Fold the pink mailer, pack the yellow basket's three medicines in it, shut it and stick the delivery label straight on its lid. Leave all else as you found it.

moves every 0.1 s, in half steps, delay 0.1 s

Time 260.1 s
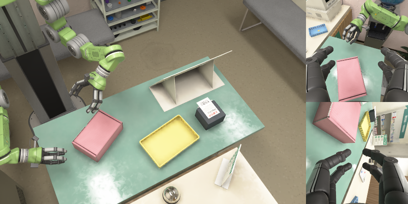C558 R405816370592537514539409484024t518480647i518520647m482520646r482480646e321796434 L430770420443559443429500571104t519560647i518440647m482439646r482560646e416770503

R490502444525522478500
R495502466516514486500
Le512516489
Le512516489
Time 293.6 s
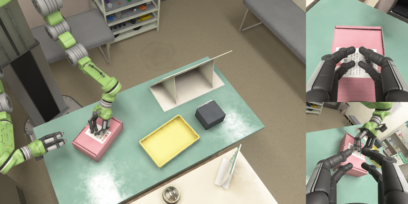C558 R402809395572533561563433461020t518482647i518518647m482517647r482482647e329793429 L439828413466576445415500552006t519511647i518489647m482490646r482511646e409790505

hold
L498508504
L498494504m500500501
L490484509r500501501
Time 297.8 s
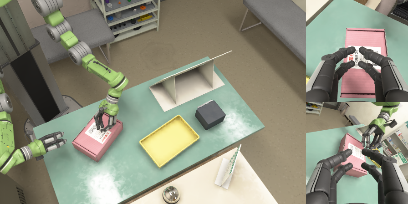C558 R402809395572533561563433461020t518482647i518518647m482517647r482482647e329793429 L448817418467576445415501552006t519511647i518489647m482489647r482510646e414784505

L515462586
L513468574
L511474557
L505486533
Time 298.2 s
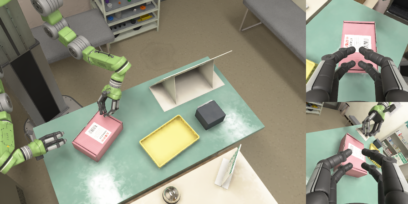C558 R402809395572533561563433461020t518482647i518518647m482517647r482482647e329793429 L451810433467576445415501552006t519511647i518489647m482489647r482510646e413783513

L501494513
hold
Le512518492
hold
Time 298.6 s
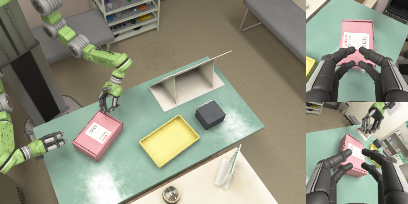C558 R402809395572533561563433461020t518482647i518518647m482517647r482482647e329793429 L452810434466576445415500552006t519511647i518489647m482489647r482510646e413783513

hold
hold
Rt500498500i500502500m500503500r500498500 Lt500503500i500497500m500497500r500503500
Rt500492500i500508500m500508500r500492500 Lt500508500i500492500m500492500r500509500
Rt500487500i500513500m500514500r500487500 Lt500513500i500487500m500486500r500514500
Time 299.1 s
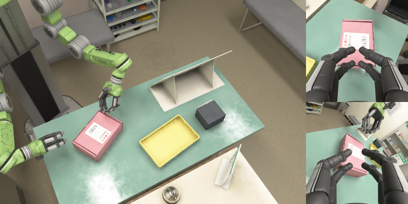C558 R402809395572533561563433461024t518480647i518520647m482520647r482480647e329793429 L452810434466576445415500552012t519514647i518487647m482487647r482513646e413784513

Rt500483500i500517500m500517500r500483500 Lt500516500i500483500m500483500r500517500
Rt500482500i500518500m500518500r500482500 Lt500518500i500481500m500481500r500518500
Rt500486500i500515500m500515500r500485500 Lt500517500i500482500m500482500r500517500
Ri500510500 Lt500511500r500512500
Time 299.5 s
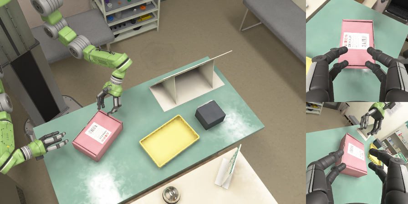C558 R402809395572533561563433461065t518459647i518540647m482540647r482460647e329793429 L452810434466576445415500552053t519535647i518466647m482466647r482533647e413784513

hold
hold
hold
hold
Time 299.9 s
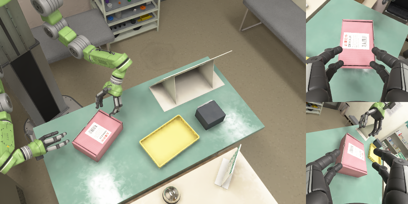C558 R402809395572533561563433461072t518456647i518544647m482544647r482456647e329793429 L452810434466576445415500552064t519540647i518460647m482460647r482540647e413784513

hold
hold
hold
R497498503
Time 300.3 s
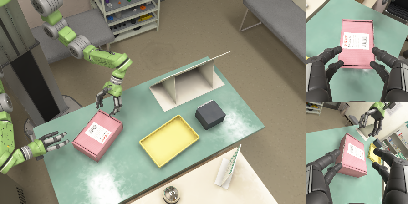C558 R402809395572533561563433461072t518456647i518544647m482544647r482456647e329793429 L452810434466576445415500552064t519540647i518460647m482460647r482540646e413784513

hold
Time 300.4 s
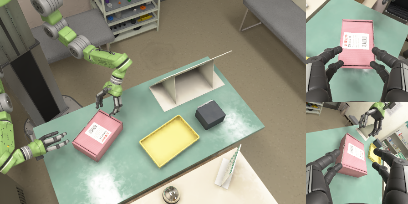C558 R402809395572533561563433461072t518456647i518544647m482544647r482456647e328793429 L452810434466576445415500552064t519540647i518460647m482460647r482540646e413784513

hold
hold
hold
hold
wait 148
done
